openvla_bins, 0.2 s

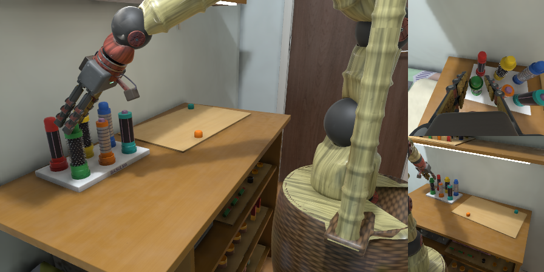R -319 -41 730, -63 64 44, 27 -36 90, 44. Camera 390, -1 -93 -36

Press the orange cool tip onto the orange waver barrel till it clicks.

128 128 128 128 128 128 86
